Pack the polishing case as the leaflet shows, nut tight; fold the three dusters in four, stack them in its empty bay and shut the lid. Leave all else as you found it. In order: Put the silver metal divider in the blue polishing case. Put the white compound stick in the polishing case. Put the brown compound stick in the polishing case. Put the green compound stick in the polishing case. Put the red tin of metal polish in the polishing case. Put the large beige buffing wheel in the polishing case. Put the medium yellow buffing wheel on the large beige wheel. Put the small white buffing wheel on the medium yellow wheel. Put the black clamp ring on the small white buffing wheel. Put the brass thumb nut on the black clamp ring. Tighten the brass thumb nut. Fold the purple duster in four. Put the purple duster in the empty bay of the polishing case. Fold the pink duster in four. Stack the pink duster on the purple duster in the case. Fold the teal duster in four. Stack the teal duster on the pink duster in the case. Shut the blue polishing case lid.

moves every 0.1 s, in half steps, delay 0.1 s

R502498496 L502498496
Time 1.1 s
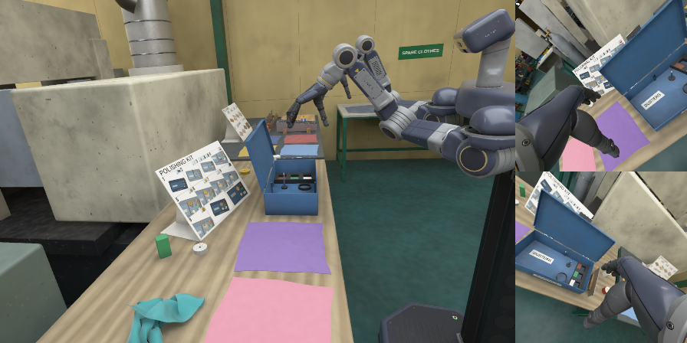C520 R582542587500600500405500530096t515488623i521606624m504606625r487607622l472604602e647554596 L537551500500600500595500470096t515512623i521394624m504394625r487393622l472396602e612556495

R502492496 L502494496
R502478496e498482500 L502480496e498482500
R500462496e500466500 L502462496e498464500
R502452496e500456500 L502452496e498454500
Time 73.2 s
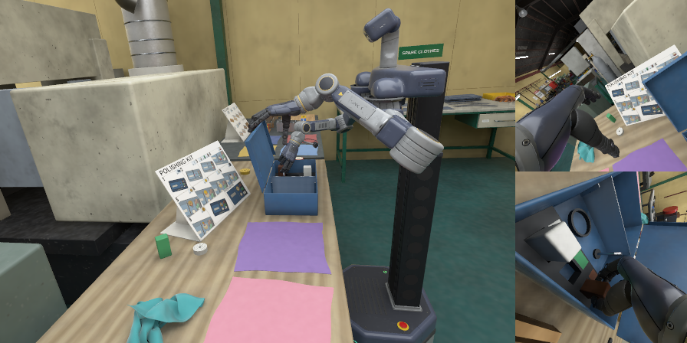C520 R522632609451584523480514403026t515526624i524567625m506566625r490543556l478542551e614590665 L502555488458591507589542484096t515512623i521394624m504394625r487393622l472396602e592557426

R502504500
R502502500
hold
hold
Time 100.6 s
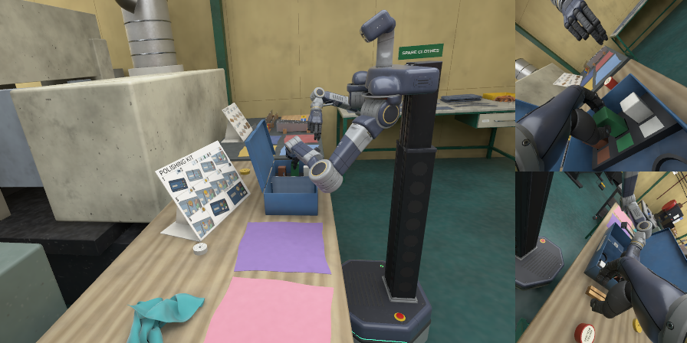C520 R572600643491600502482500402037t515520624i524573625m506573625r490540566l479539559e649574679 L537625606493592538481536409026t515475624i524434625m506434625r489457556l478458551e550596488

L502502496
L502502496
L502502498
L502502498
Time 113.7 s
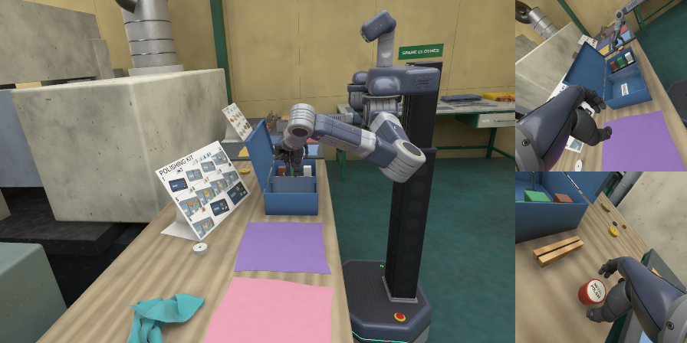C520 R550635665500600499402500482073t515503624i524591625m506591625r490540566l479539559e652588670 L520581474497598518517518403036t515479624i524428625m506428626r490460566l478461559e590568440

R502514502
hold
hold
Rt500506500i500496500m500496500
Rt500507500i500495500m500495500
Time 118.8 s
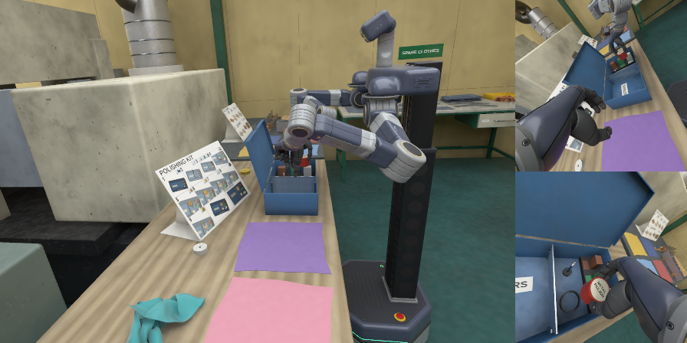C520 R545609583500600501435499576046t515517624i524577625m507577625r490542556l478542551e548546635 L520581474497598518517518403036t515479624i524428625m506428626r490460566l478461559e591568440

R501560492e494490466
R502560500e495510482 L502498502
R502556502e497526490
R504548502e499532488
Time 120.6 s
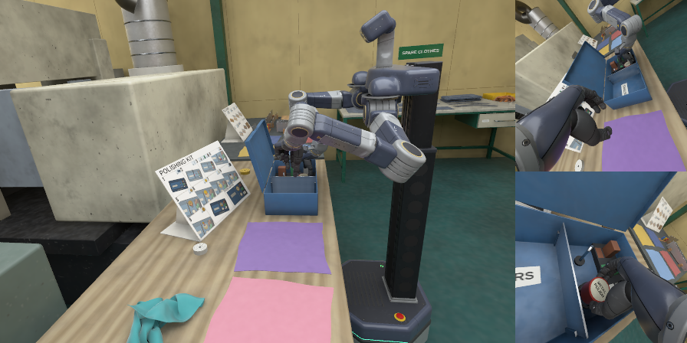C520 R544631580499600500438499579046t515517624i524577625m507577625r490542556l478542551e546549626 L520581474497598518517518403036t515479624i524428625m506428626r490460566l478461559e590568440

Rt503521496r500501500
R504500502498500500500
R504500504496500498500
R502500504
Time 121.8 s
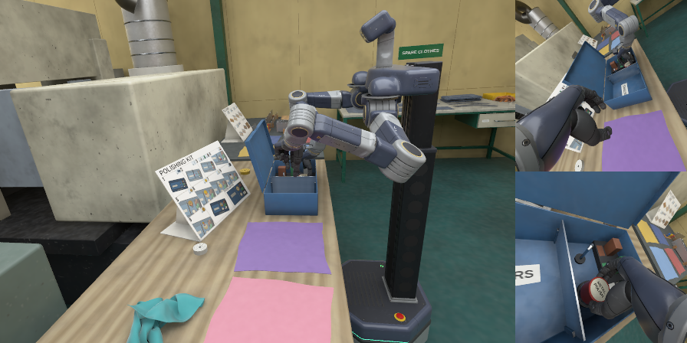C520 R545632580503600496438505579046t516517624i524577625m507577625r490543556l478542551e547550630 L520581474497598518517518403036t515479624i524428625m506428626r490460566l478461559e590568440

R502502502498500500500
R502502502498500500500
R502504504
R500504504
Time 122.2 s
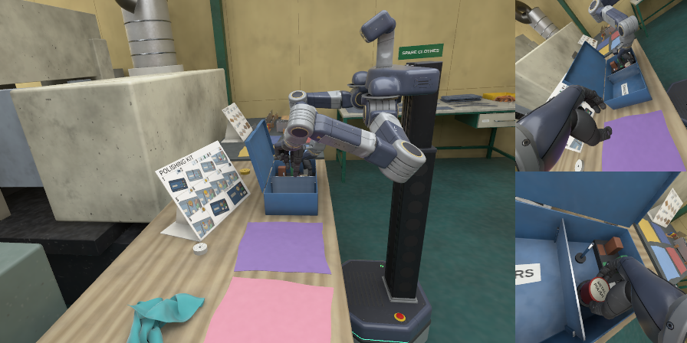C520 R545632580504600494438507578046t516517624i524577625m507577625r490543556l478542551e547550631 L520581474497598518517518403036t515479624i524428625m506428626r490460566l478461559e590568440

R500504504
R502504502
R502504502
hold
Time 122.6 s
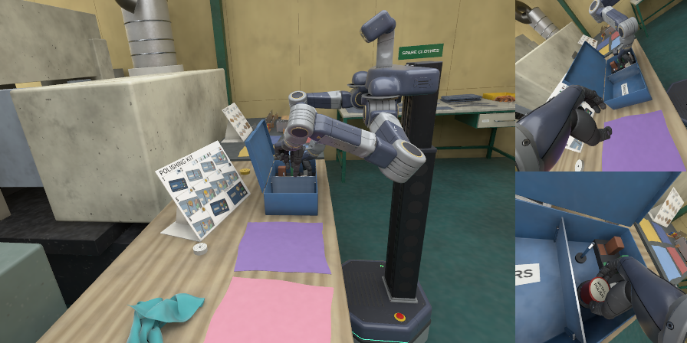C520 R544634581504600494438507578046t516517624i524577625m507577625r490543556l478542551e547551631 L520581474497598518517518403036t515479624i524428625m506428626r490460566l478461559e590568440

R502502502
Rt500521496
hold
R502500500
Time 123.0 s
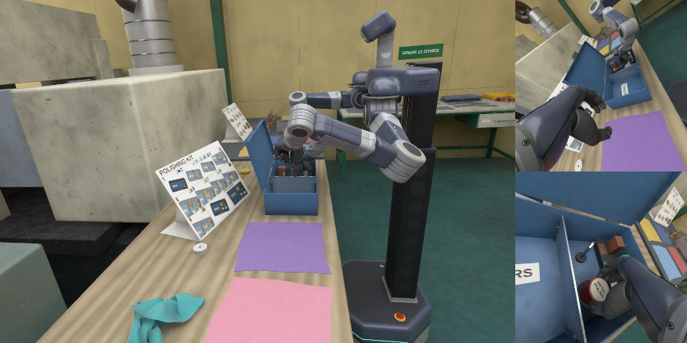C520 R544634581504600494438507578046t515516624i524577625m507577625r490543556l478542551e547551631 L520581474497598518517518403036t515479624i524428625m506428626r490460566l478461559e590568440

hold
hold
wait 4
R504500500502500502500
R504502500
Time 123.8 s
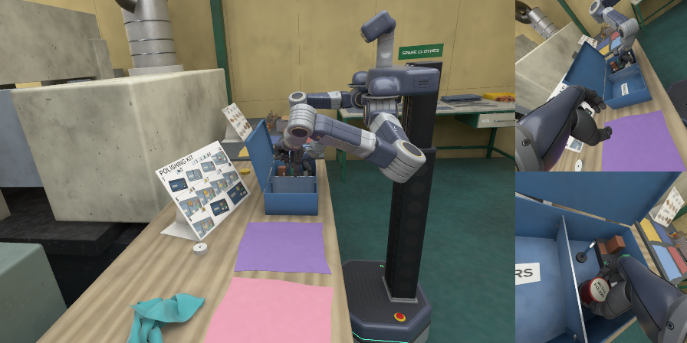C520 R544635581504600494438507578046t514517624i524577625m507577625r490543556l478542551e547551631 L520581474497598518517518403036t515479624i524428625m506428626r490460566l478461559e590568440

R504502500502500502500
R502502500504500502500
R502502500504500502500
R504502500502500502500t503521496
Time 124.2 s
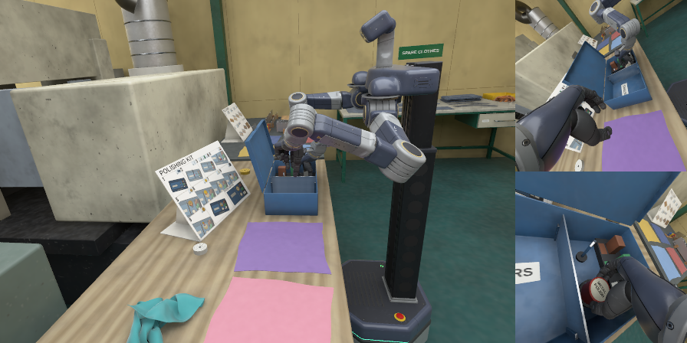C520 R545635581502600497438504579046t514517624i524577625m507577625r490543556l478542551e547552629 L520581474497598518517518403036t515479624i524428625m506428626r490460566l478461559e590568440

R504502500502500502500
R504502500504500502500
R504502500e497494486
R504500500502500502500e499498490
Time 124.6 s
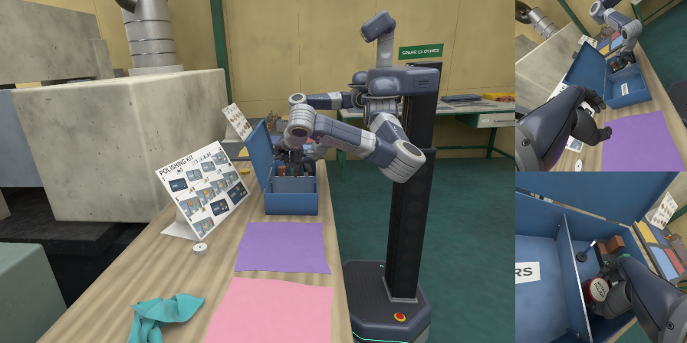C520 R545636580501600499438501579046t515517624i524577625m507577625r490543556l478542551e546553627 L520581474497598518517518403036t515479624i524428625m506428626r490460566l478461559e590568440

R502500500e501504492
R502500500e500502494
hold
R504500500500500502500
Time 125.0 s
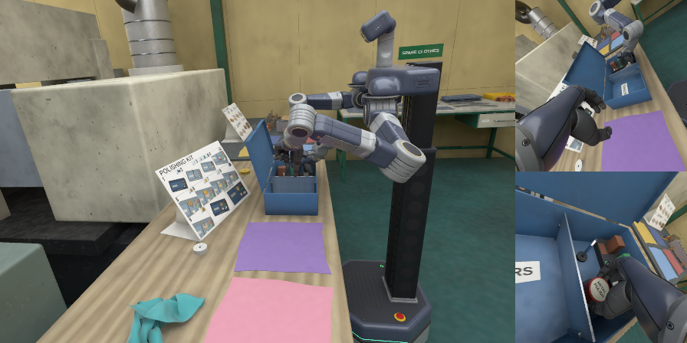C520 R545636580500600500438500579046t515517624i524577625m507577625r490543556l478542551e546553626 L520581474497598518517518403036t515479624i524428625m506428626r490460566l478461559e590568440

hold
hold
Rt501516497i499492499m500492498
Rt500505500i500497500m500497500
R502500502t500499500i500501500m500501500
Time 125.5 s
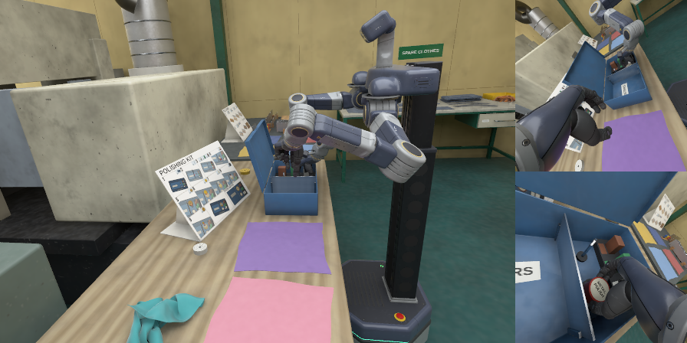C520 R545636580499600500438499579046t515517624i524577625m507577625r490543556l478542551e546553625 L520581474497598518517518403036t515479624i524428625m506428626r490460566l478461559e590568440

Rt500498500i500502500m500502500
Rt500497500i500503500m500503500
Rt500496500i500504500m500504500
Rt500495500i500505500m500505500r500498503l500498504
Rm500503500r500497504l500499503
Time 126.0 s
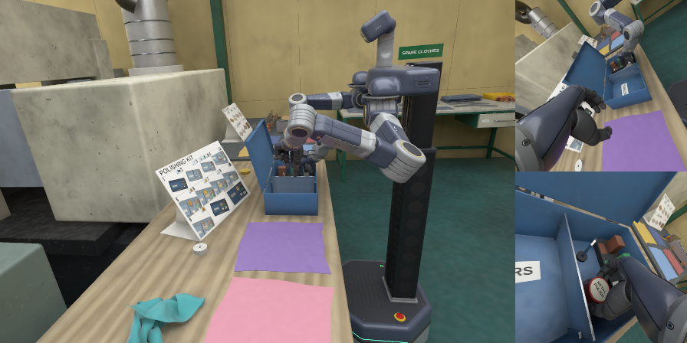C520 R545637580499600500438499579055t515512625i524581625m507582625r490543556l478542551e546553625 L520581474497598518517518403036t515479624i524428625m506428626r490460566l478461559e590568440

Rt500498500r500499505l501498506
Rr500499503l500499503
Rl500500503
Rr500500502l500500502
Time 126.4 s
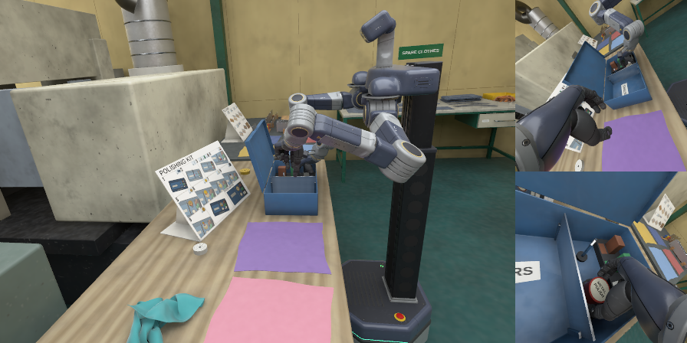C520 R545637580499600500438499579060t515509625i524584625m507584625r490540562l478540557e546553625 L520581474497598518517518403036t515479624i524428625m506428626r490460566l478461559e590568440

Rr500500502
hold
Rr500500502l501500501
Rr500500502
Rl500500501e504518506
Rr500500502l500499501e505530516
R502500502500500500500e507536516
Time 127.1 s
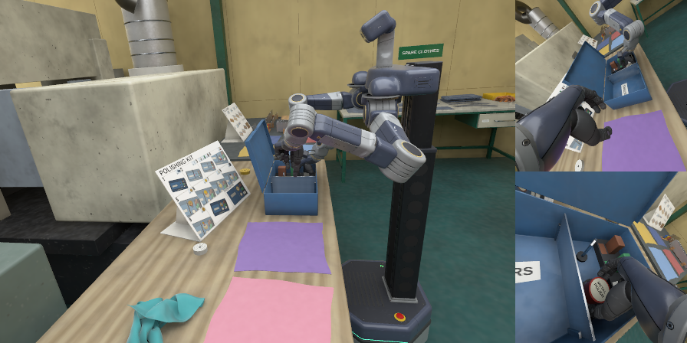C520 R545636580499600500438499579060t515509625i524584625m507584625r490540565l479540559e546554626 L520581474497598518517518403036t515479624i524428625m506428626r490460566l478461559e590568440

R502490502
R502478502e500490502
R502466500e496470502
R502458500
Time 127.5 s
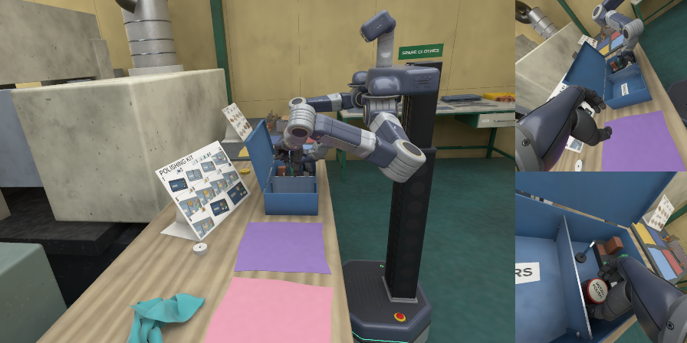C520 R545634580499600500438499579060t515509625i524584625m507584625r490540566l479539560e547557628 L520581474497598518517518403036t515479624i524428625m506428626r490460566l478461559e590568440

R502446502e500468504
R502438502e498440500 Le500496500
R504432502e501422492
R504426500e504430502
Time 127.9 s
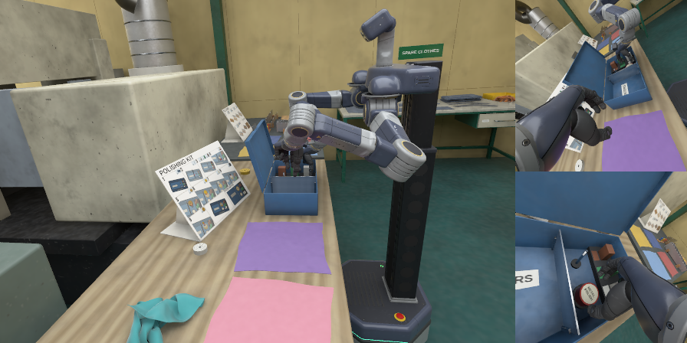C520 R545623580499600500438499579060t515509625i524584625m507584625r490540566l479539560e546548629 L520581474497598518517518403036t515479624i524428625m506428626r490460566l478461559e591568440

R502428506500496500500e509448515
R501440516500492498500e512460529
R502458530500486498500e517466541
R503474544500480500500
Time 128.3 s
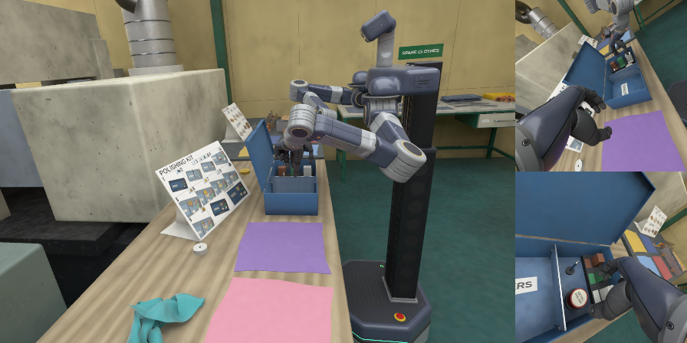C520 R545608581499600500436500577060t515509625i524584625m507584625r490540566l479539560e548535632 L520581474497598518517518403036t515479624i524428625m506428626r490460566l478461559e591568440

R505486554500474500500
R502492558500472500500
R502494560500472500500e549474581
R502494560500470500500e561472586
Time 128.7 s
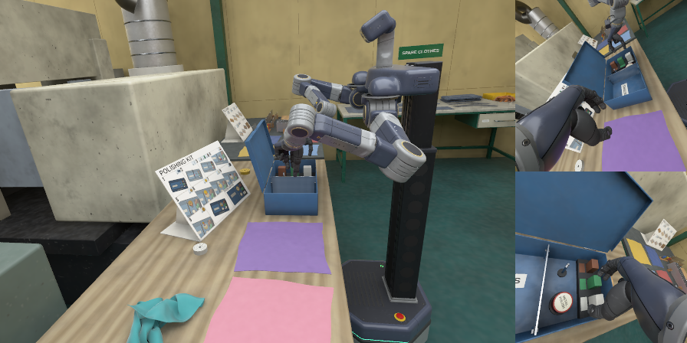C520 R545605592500600500423500564060t515509625i524584625m507584625r490540566l479539560e555530647 L520581474497598518517518403036t515479624i524428625m506428626r490460566l478461559e591568440

R504496562500470500500e572482589
R504496562500470500500e584508598
R504494560500470500500e596534600
R504494560500472500500e608548595
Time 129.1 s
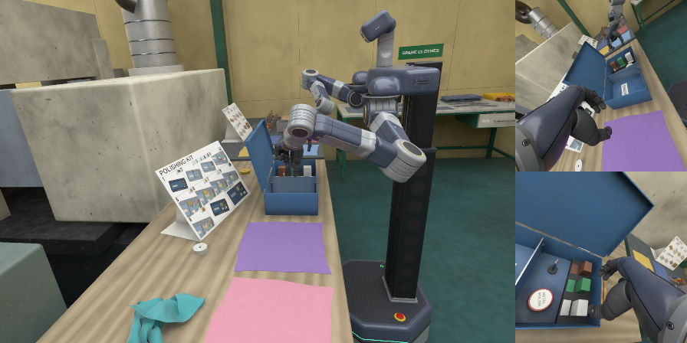C520 R545604605500600500411500545060t515509625i524584625m507584625r490540566l479539560e570527667 L520581474497598518517518403036t515479624i524428625m506428626r490460566l478461559e591568440

R502496560500472502500e623544584
R502496560500470502500e634522565
R500496556500470500500
R499498552500470498500
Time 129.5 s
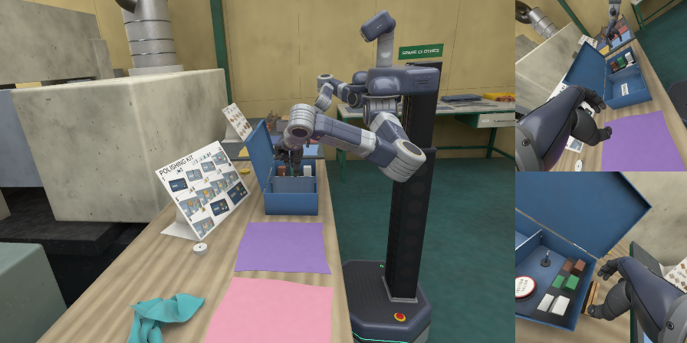C520 R545603618500600500403500524060t515509625i524584625m507584625r490540566l479539560e597535685 L520581474497598518517518403036t515479624i524428625m506428626r490460566l478461559e591568440

R497498548500470500500
R495498544500470500500
R495500542500470500500e570480496
R495500542500470500500
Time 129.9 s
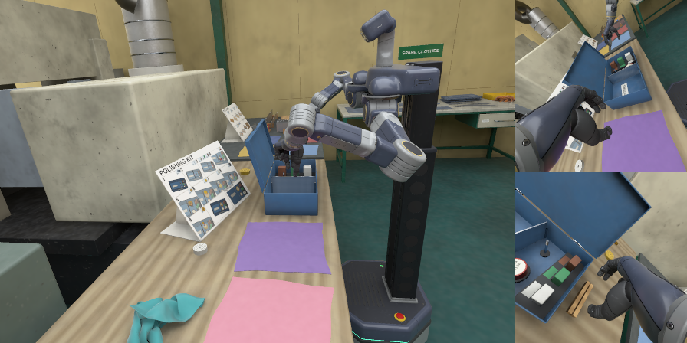C520 R544602628501600500400501501060t515509625i524584625m507584625r490540566l479539560e619533688 L520581474497598518517518403036t515479624i524428625m506428626r490460566l478461559e591568440

R495498542500470502500e552496495
R495498544500470502500e544520499
R495500544500470500500e536528502
R493500542500470500500e522526501
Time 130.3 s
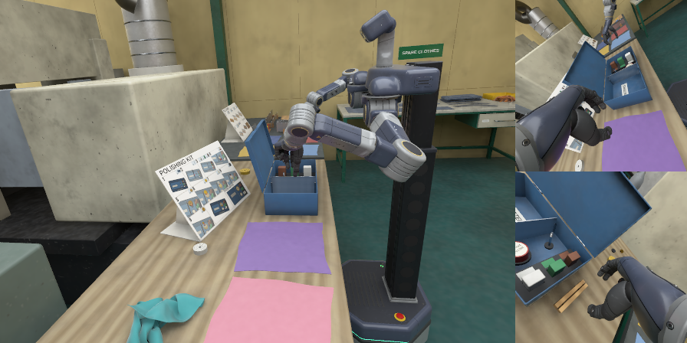C520 R543602637500600500402500479060t515509625i524584625m507584625r490540566l479539560e631532687 L520581474497598518517518403036t515479624i524428625m506428626r490460566l478461559e590568440

R494498538502472500500
R496498536502474500500
R498500532500476500500
R498500526500478502500
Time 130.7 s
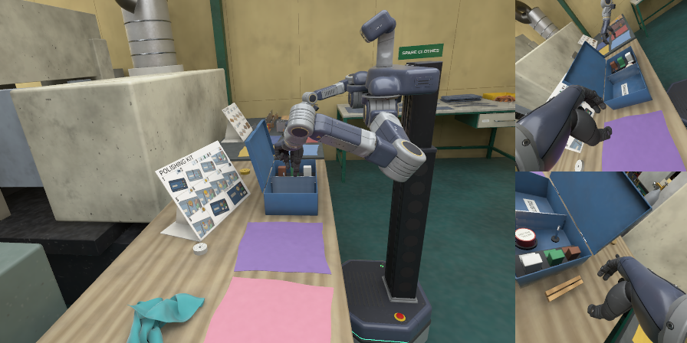C520 R541602646501600500409501459060t515509625i524584625m507584625r490540566l479539560e635538688 L520581474497598518517518403036t515479624i524428625m506428626r490460566l478461559e590568440

R499500520500484500500
R499498516500488500500
R501498510500492500500e496502500
R502500504
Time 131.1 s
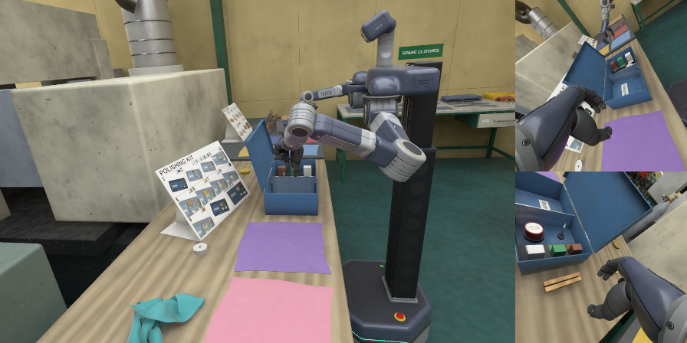C520 R540602651500600500415500448060t515509625i524584625m507584625r490540566l479539560e635544688 L520581474497598518517518403036t515479624i524428625m506428626r490460566l478461559e590568440

hold
hold
hold
hold
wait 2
